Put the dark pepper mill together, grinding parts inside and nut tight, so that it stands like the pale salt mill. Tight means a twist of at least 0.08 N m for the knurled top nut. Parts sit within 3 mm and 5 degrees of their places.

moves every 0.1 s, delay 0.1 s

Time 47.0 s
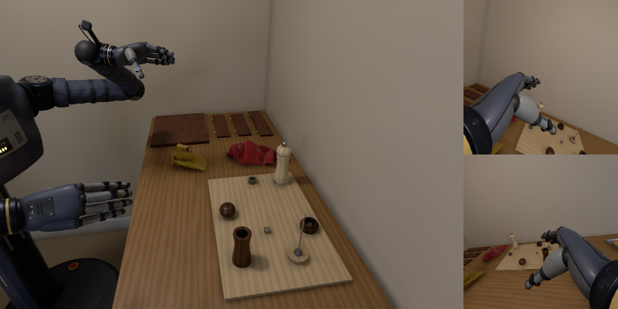C531 R433592362532556577592464487096t515488623i521606624m504606625r487607622l472604602e327613308 L442553468576539447435532431096t515512623i521394624m504394625r487393622l472396602e396595538

hold
B503500495
B512500482
B524499465
R503502497 L505502496 B534499450
R504503495 B542498441
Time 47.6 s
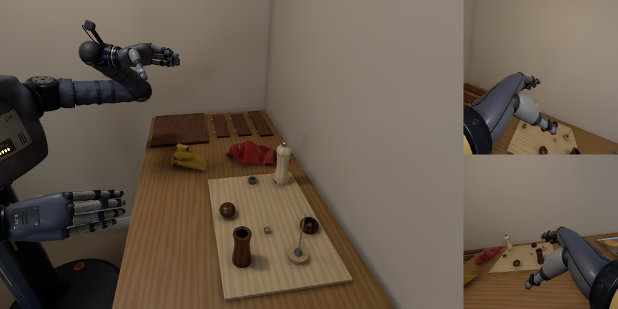C531 R433591352538556574591463481096t515488623i521606624m504606625r487607622l472604602e325613306 L449553457572538441430532436096t515512623i521394624m504394625r487393622l472396602e406595532

B546497434
B546497433
B543498439
B537498448
B528499459
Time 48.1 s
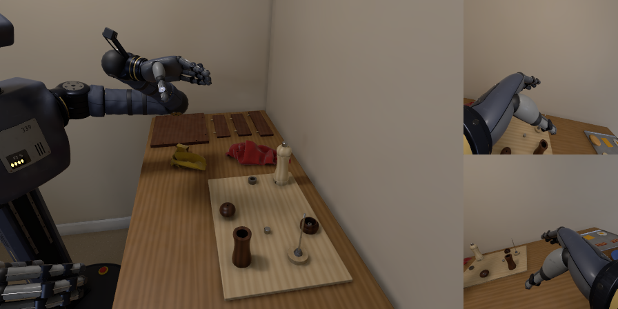C531 R431592313555556562583464458096t515488623i521606624m504606625r487607622l472604602e314613296 L474553410554539426416532456096t515512623i521394624m504394625r487393622l472396602e453595491

B516499476
R498498503
R498497505 L496498506
hold
hold
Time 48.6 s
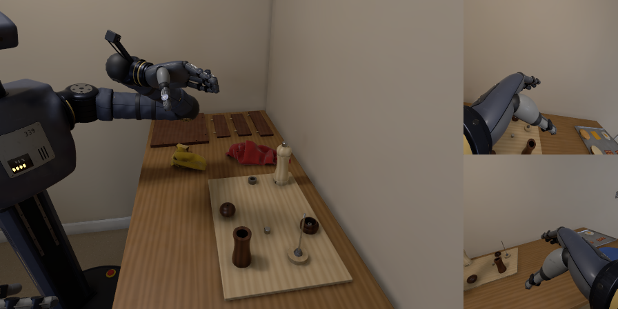C531 R429591308558555560581464455096t515488623i521606624m504606625r487607622l472604602e312613295 L476553403551538423415533459096t515512623i521394624m504394625r487393622l472396602e459595484

hold
hold
hold
hold
hold
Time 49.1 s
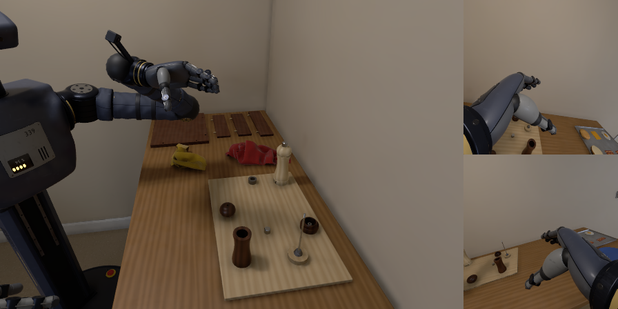C531 R430591308558555560581464455096t515488623i521606624m504606625r487607622l472604602e312613295 L476553403551539423415532459096t515512623i521394624m504394625r487393622l472396602e458595485

hold
hold
Li501500500r500505501
Lm501500500r500528499l501515506
Li502500500m502500500r501560478l505546502
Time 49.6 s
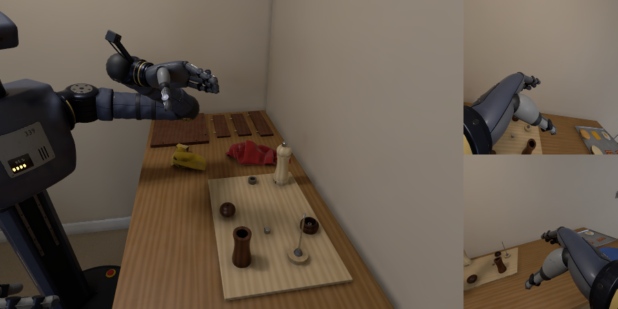C531 R430591308558556560581464455096t515488623i521606624m504606625r487607622l472604602e312613295 L476553403551539423415532459096t515512623i522395624m504394625r487396622l472396602e458595485

Lr502559452l507563478
Lr504534448l506547454
Ll504519457
Lr500500488l500500479
Lr500500497l500498495
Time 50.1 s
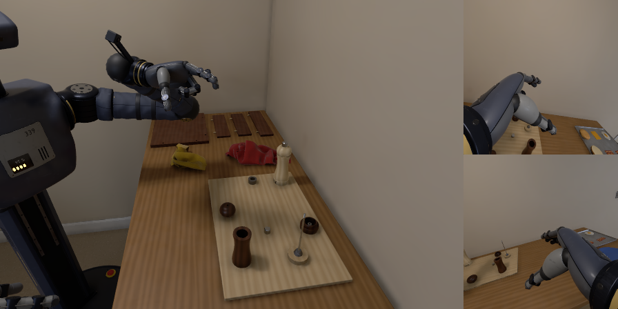C531 R430591308558556560581464455096t515488623i521606624m504606625r487607622l472604602e312613295 L476553403551539423415532459096t515512623i523394624m506394625r490460567l479461562e458595485

L503504501501500501500t500494501i501510501m500507500l500500497
L511513502502500502500t500488501i501513501m500512500r500500499l501500498
L520523504503499504500t500492501i500507500m500512500
L529532506504498506500t500494500i500504500m500505500
L534537507506498507500t500497500
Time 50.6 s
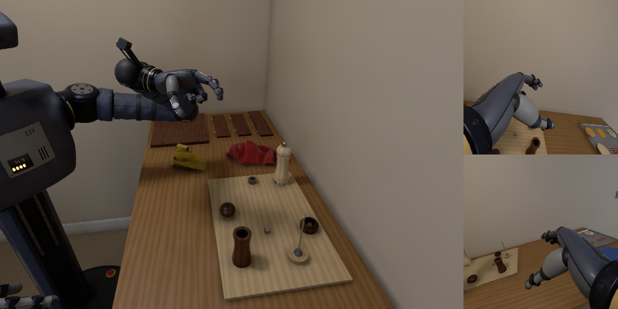C531 R430591308558556560581464455096t515488623i521606624m504606625r487607622l472604602e312613295 L482560404550544425414530460082t515502624i524406625m506406625r490460566l479461560e457598488

L535540507506499507500t500487501i500507501m500504500r500500498l500500498e490511521
L535540506506499507500t500497500i500501500m500502500r500499500l500500499e491509519
L535540507506498507500t500501500l500501500e493509513
L535540507506498507500r500500501l500500501e494509509
L535541506506498508500e496508505
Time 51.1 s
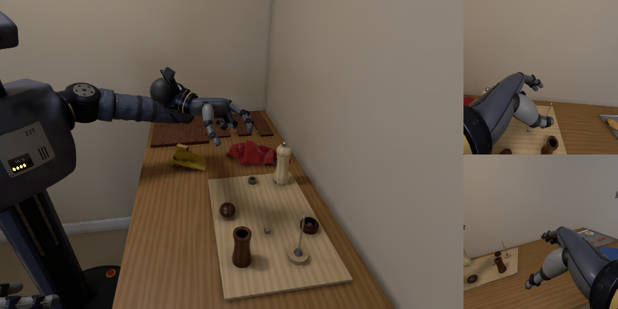C531 R430591308558556560581464455096t515488623i521606624m504606625r487607622l472604602e312613295 L503585408544560433411522460075t515498625i524408625m506408625r490459566l479461559e452606498

L535541506506498508500e497507502
L535540506506498507500e498507499
L535539506506498507500e499507497
L536541506506499507500e501506493
L536540506506499507500e502505490
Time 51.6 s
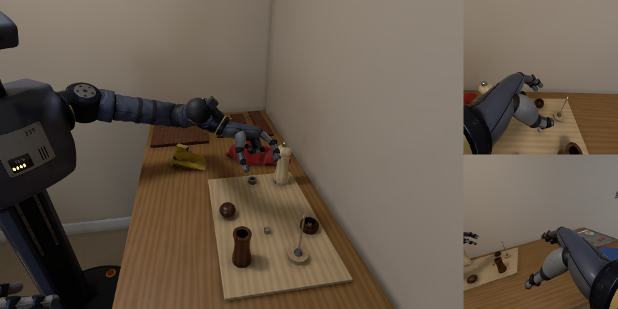C531 R430591308558556560581464455096t515488623i521606624m504606625r487607622l472604602e312613295 L523608412537573442409513460076t515499625i524408625m506408625r490460566l478461560e451609497

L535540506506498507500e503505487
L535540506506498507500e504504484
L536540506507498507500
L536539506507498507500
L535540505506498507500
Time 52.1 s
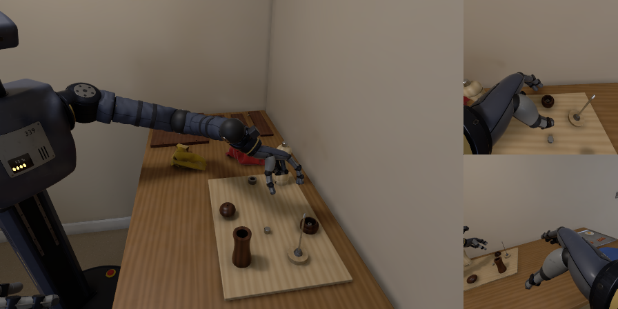C531 R430591308558556560581464455096t515488623i521606624m504606625r487607622l472604602e312613295 L542631416527584452409505458076t515499625i524408625m506408625r490460566l478461560e454611488

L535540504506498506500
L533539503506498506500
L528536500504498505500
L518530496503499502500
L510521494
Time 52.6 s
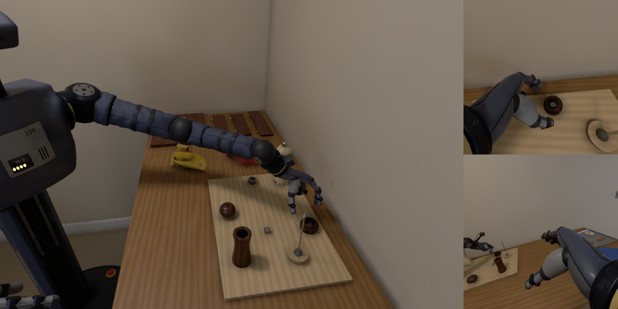C531 R430592308558556560581464455096t515488623i521606624m504606625r487607622l472604602e312613295 L557652417519590460410499457076t515499625i524408625m506408625r490460566l478461560e456610468

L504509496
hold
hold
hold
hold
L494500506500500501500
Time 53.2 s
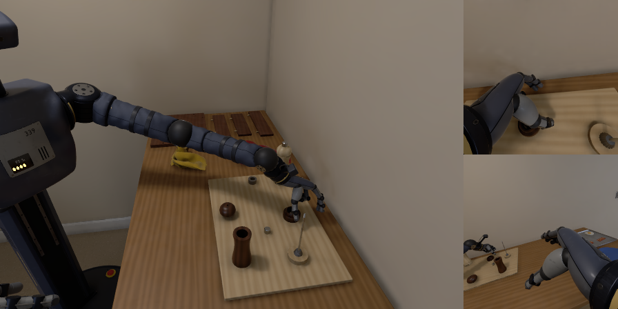C531 R430591308558556560581464455096t515488623i521606624m504606625r487607622l472604602e312613295 L558654416520590461410500456076t515499625i524408625m506408625r490460566l478461560e456610465

L487501513
L482502520e495510538
L479502522e493508541
L481501519
L486501513
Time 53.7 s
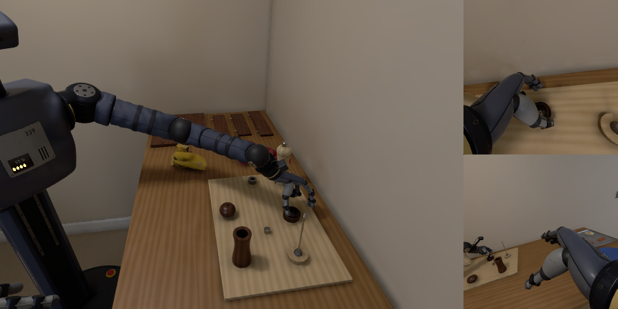C531 R430591308558556560581464455096t515488623i521606624m504606625r487607622l472604602e312613295 L551655423519590461410500456076t515499625i524408625m506408625r490460566l478461560e454614480

L493501507
hold
hold
hold
hold
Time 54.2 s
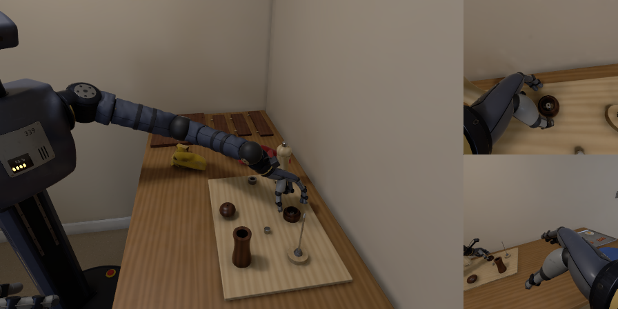C531 R430591308558556560581464455096t515488623i521606624m504606625r487607622l472604602e312613295 L548655427519590461410500456076t515499625i524408625m506408625r490460566l478461560e452615486

L500507497
L500514495
L500516494
L502513495
L501508497
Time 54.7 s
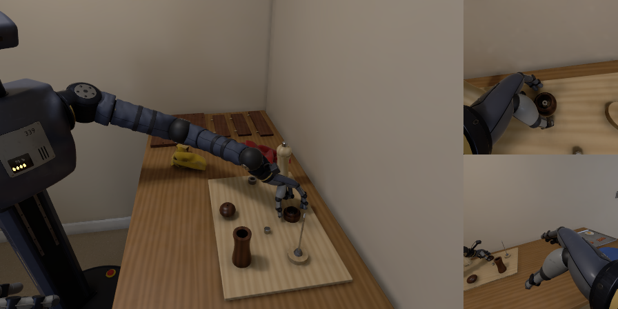C531 R430591308558556560581464455096t515488623i521606624m504606625r487607622l472604602e312613295 L548660425519590461410500456076t515499625i524408625m506408625r490460566l478461560e452617484

hold
hold
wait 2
Lt500497500i500504500m500504500
Lt500496500i500505500m500505500
Lt500496500i500505500
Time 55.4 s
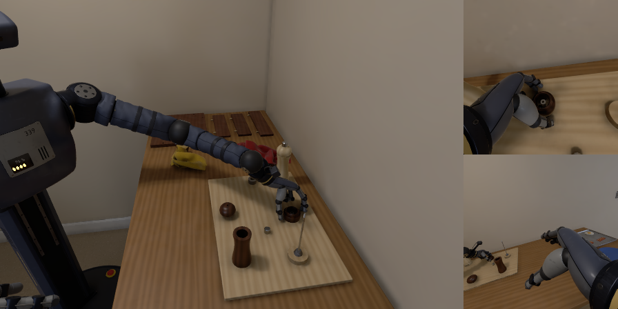C531 R430591308558556560581464455096t515488623i521606624m504606625r487607622l472604602e312613295 L548662425519590461410500456071t515497625i524411625m506411625r490460566l478461560e452618482

Lt500496500i500505500m500505500
Lt500496500i500505500m500505500
Lt500496500i500505500m500505500
Lt500496500i500505500m500505500
Lt500496500i500505500m500505500
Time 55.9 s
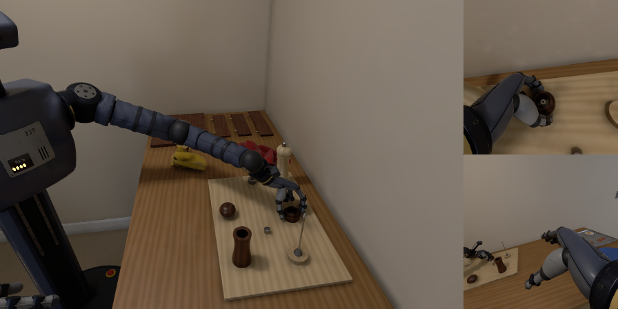C531 R430591308558556560581464455096t515488623i521606624m504606625r487607622l472604602e312613295 L548662425519590461410500456059t515492625i524418625m506417625r490460566l478461560e452618482

Lt500496500i500505500m500505500
Lt500496500i500505500m500505500
Lt500499500i500501500m500501500
Lt500494500i500502500m500502500r500500499l501500499
Lt501489499i499503499m500504499r500500497l501500497
Lt501487499i499505499
L500498500t501487498i499507499m500507498r500500497l501500497
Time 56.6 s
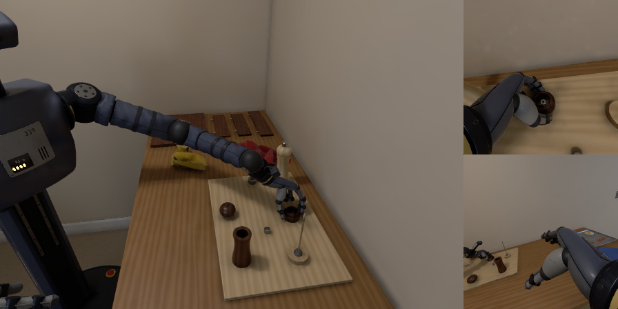C531 R430591308558556560581464455096t515488623i521606624m504606625r487607622l472604602e312613295 L548662425519590461410500456052t515489625i524422625m506421626r490460564l479461558e452618482

L498489499t500488499r500500497l501500497
L495478498500503500500
L488476495500508500500r500500497l500500498
L480480492500513500500t501487499m500506499r500500497l500500498
L474488491500516500500
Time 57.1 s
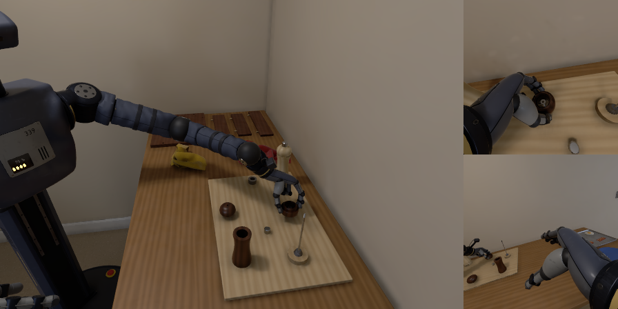C531 R430591308558556560581464455096t515488623i521606624m504606625r487607622l472604602e312613295 L543653422515590459406500466052t515489624i524423625m506422625r490460560l479461554e452616488

L472495490500517500500
L472499489499517500500r500499498l500499499e495498520
L472500488499518501500
L472500489500518501500
L472499489500517500500r499499499l500499499
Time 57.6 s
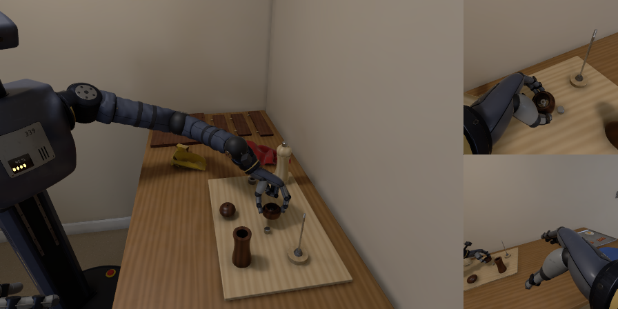C531 R430591308558556560581464455096t515488623i521606624m504606625r487607622l472604602e312613295 L529651417502590456400500495052t515489624i524423625m506422625r490459557l479460552e449615497

L472499489500517500500
L472499488500518501500
L472499489500518501500r500498499l500499499
L472500488499518500500
L472500488499517500500
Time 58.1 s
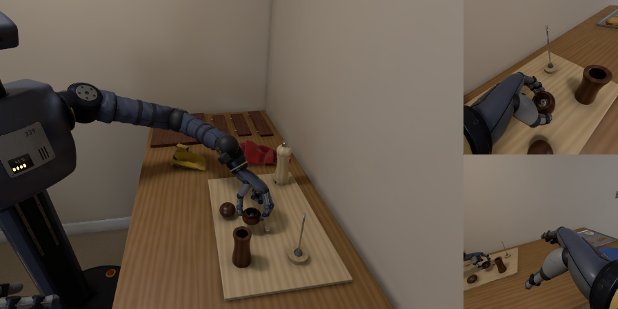C531 R430591308558556560581464455096t515488623i521606624m504606625r487607622l472604602e312613295 L513651411488590458404500528052t515489624i524423625m506422625r490458556l478458551e447614502

L473501489500517500500
L475505490500516501500
L478511491500514501500
L485516493500509500500
L492518497500505500500
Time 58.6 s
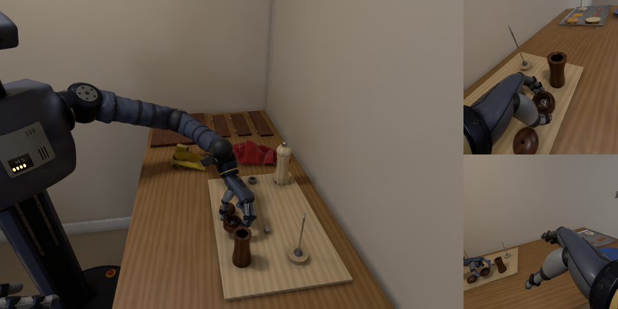C531 R430591308558556560581464455096t515488623i521606624m504606625r487607622l472604602e312613295 L499655405477590463416500554052t515489624i524423625m506422625r490457556l478458551e446615504

L497512499
hold
hold
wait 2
L500502500
L500506500
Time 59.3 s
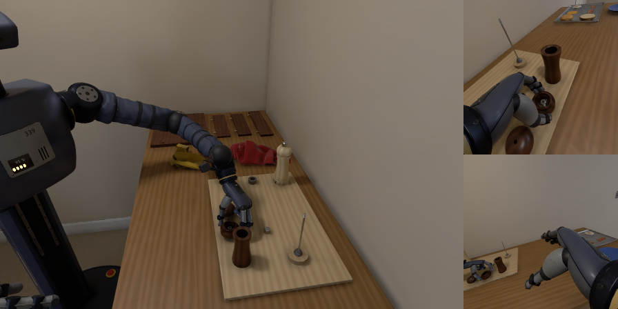C531 R430591308558556560581464455096t515488623i521606624m504606625r487607622l472604602e312613295 L498659405475590464417500556052t515489624i524423625m506422625r490457556l478458551e445617503

L500508500501500499500
L500506500
L499503500
hold
hold
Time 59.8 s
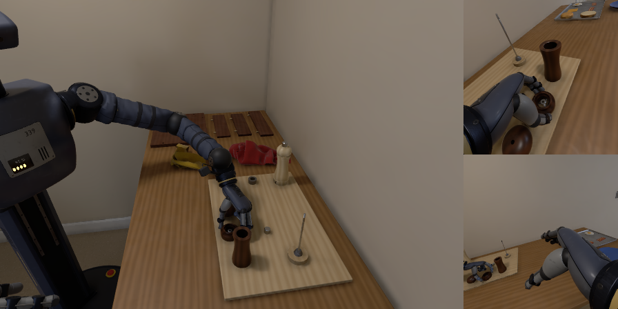C531 R430591308558556560581464455096t515488623i521606624m504606625r487607622l472604602e312613295 L498662405476590465417500556052t515489624i524423625m506422625r490457556l478458551e445618503

hold
L500501500t501493500i500503500m500503500
Lt499500500i500500501m500501500
Lt500501500i500498500m500498500
Lt500503500i500497500m500497500
Lt500504500i500496499m500496500
Lt500507500i500491500m500490500r500501502l500501501
Li500491500m500487500r500503503l501502505
Lt500503500i500493500m500487500r500502506l500501504
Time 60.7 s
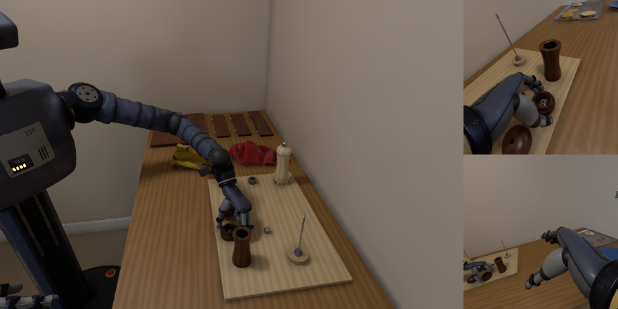C531 R430591308558556560581464455096t515488623i521606624m504606625r487607622l472604602e312613295 L498662405476591465417500556065t515495624i524415625m506416625r490458557l478459551e445619503

Lm500491500r500501504l501502504
Lm500494500l501501504
Lm500497500r500499504l501501504
Lm500499500
Lm500501500r500500502l500500502
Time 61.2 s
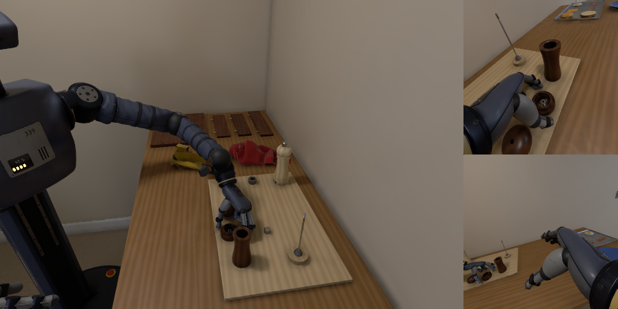C531 R430591308558556560581464455096t515488623i521606624m504606625r487607622l472604602e312613295 L498662405476591465417500556075t515497624i524410625m506405625r490459563l479461558e445619503

Lm500502500r500500502
L501495502m500503501r500501501e502494502
L503486505m500504501r500501501
L505475507
L505467508m500502500
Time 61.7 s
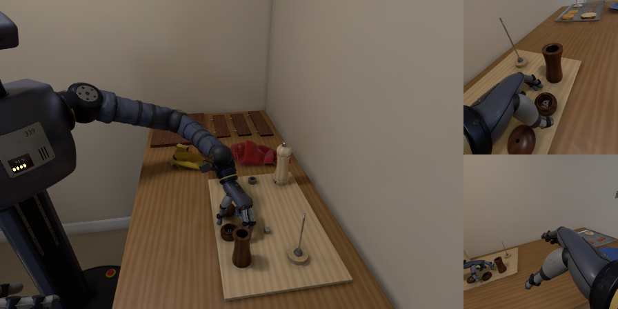C531 R430591308558556560581464455096t515488623i521606624m504606625r487607622l472604602e312613295 L499656407476591465417500556073t515497624i524410625m506408626r490460566l479461560e445615505

L505464506
L503469504
L501479502
L501490501
hold
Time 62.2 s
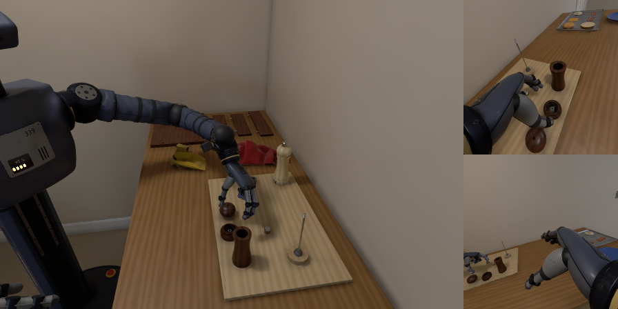C531 R430591308558556560581464455096t515488623i521606624m504606625r487607622l472604602e312613295 L500643409476591465417500556073t515497624i524410625m506409626r490460566l479461560e447611506

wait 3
Li499499500m500501500
Lt500504500i498495500m499513497
Lt500509500i495490500m498535482
Lt500513499i493487499m499541463
Lt501511498i494490498m501531454
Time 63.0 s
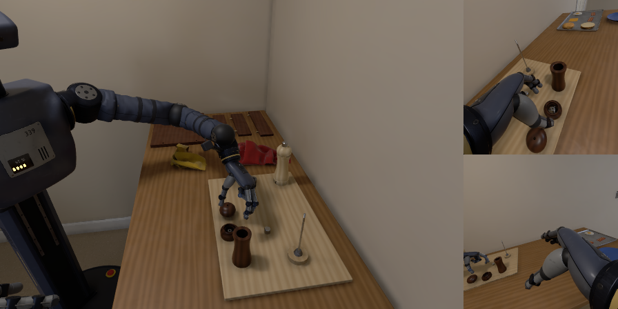C531 R430591308558556560581464455096t515488623i521606624m504606625r487607622l472604602e312613295 L500643409476591465417500556070t515503625i520402625m505435615r490460566l479461560e447611506

Lt500507499
hold
hold
Lm500500499
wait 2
L501500500499499500500t500498501i499501500
L507499498497497501500t500485502i499509501
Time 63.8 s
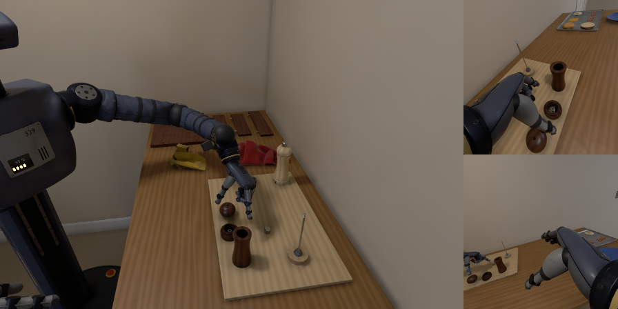C531 R430591308558556560581464455096t515488623i521606624m504606625r487607622l472604602e312613295 L500643409476591465417500556070t515512623i516398625m506456575r490460566l479461560e447611506

L514499496495494501500t500483499i499511500
L522498494492490502500i500507499
L527499493489488503500t500492493
L530498492488487503500t501490487i500506488
L530498491488486502500t501490485i501511482
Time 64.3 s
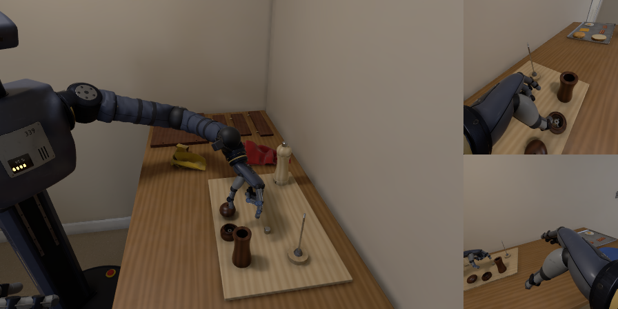C531 R430591308558556560581464455096t515488623i521606624m504606625r487607622l472604602e312613295 L509642406479585451410503544046t515494621i515411626m506456574r490460566l479461560e447613502

L530498491488486502500t501489489i501510484
L529498491488486503500t501488495i501509492
L529499491488486503500t501492498i502510498e503505485
L529499491488486502500t501496499i501505499
L530498491488487502500t500500499i501505500
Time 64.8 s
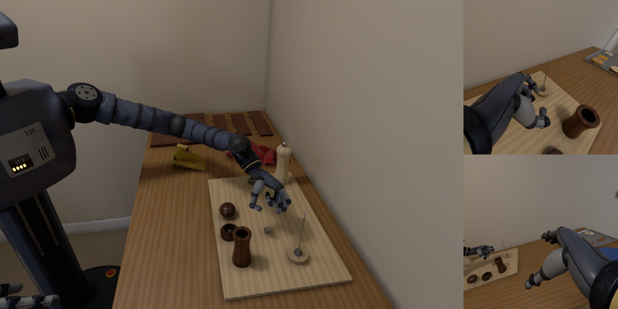C531 R430591308558556560581464455096t515488623i521606624m504606625r487607622l472604602e312613295 L526641400490570429402504519020t517477607i517427608m506456574r490460566l479461560e449617494

L529498490488487502500t500501500
L528500488489486502500
L526503485490487503500
L520505482492491502500t500497500i500503499m500500498r500500499l500500499
L512507482496495500500t500499500i500501500m500500499r500499500l501500500
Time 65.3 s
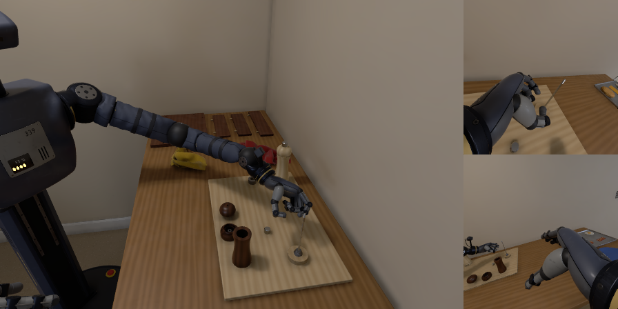C531 R430591308558556560581464455096t515488623i521606624m504606625r487607622l472604602e312613295 L542640393505553416400501494018t517477606i517432608m506456574r490460566l479461560e451621481

L505506488t500497499i500503499r500500499l500500499
L501502496499499500500t500499500i500499500m500500501r500500501l500500501
Lt500499500
hold
hold
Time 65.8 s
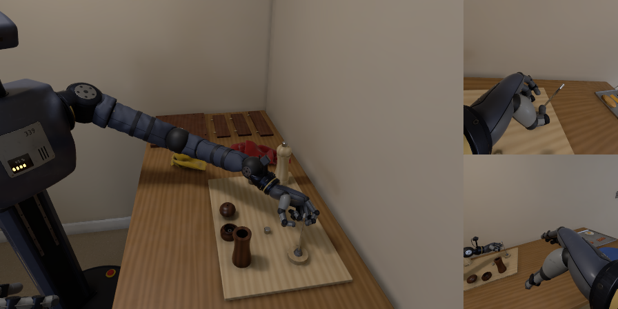C531 R430591308558556560581464455096t515488623i521606624m504606625r487607622l472604602e312613295 L545642388509549414401500489014t517474606i518433607m506456574r490460566l478461560e451622474

hold
L501504494
L501507489
L501507487
L501505488
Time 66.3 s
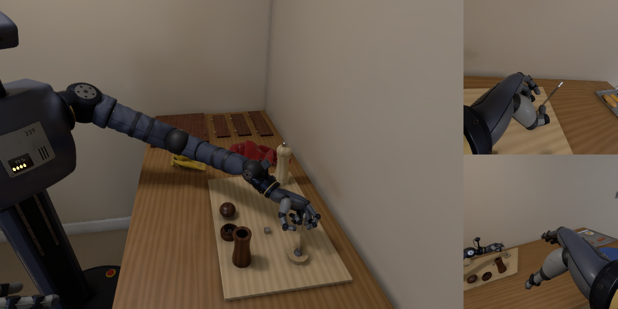C531 R430591308558556560581464455096t515488623i521606624m504606625r487607622l472604602e312613295 L546644384509550414401500490015t517474606i517433607m506456574r490460566l478461560e451622470

L500503493
hold
hold
hold
hold
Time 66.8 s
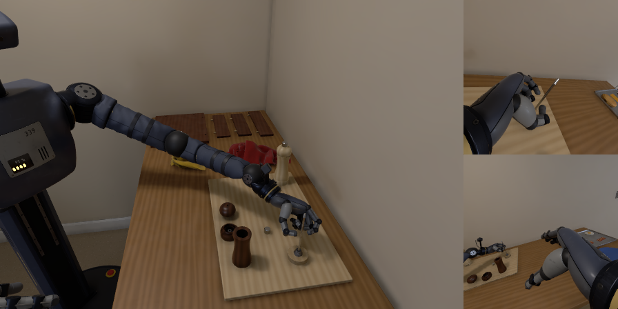C531 R430591308558556560581464455096t515488623i521606624m504606625r487607622l472604602e312613295 L546645382509550414401500489015t517474606i517433607m506456574r490460566l478461560e451622468

hold
Lt500495500i500505500
hold
hold
Lt501498500i501505500
Li501505500
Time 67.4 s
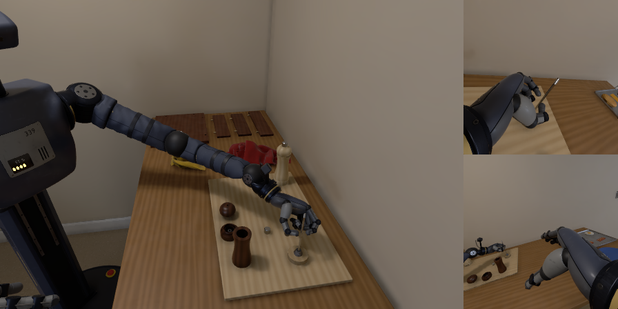C531 R430591308558556560581464455096t515488623i521606624m504606625r487607622l472604602e312613295 L546645382509550414401500489008t517469606i518437608m506456574r490460566l478461560e451622468

Lt500498500
Lt500497500i500505500
Lt500496500i500505500
Li500505500
Lt500497500i501505500
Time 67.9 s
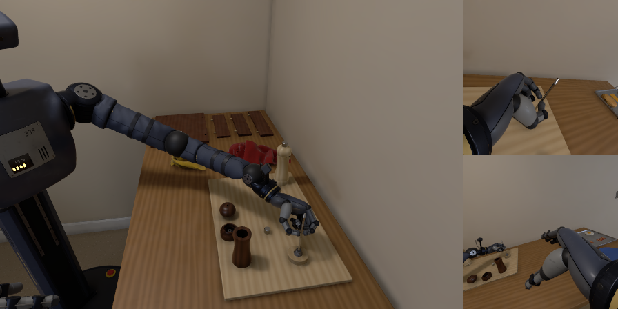C531 R430591308558556560581464455096t515488623i521606624m504606625r487607622l472604602e312613295 L546645382509550414401500489000t518465606i519444608m506456574r490460566l478461560e451622468

Lt500497500
Lt500497500
L500496500t500500499i500501499l500500499
L501488500t500499498i500503498m500500497r500500497l501500497
L501482500
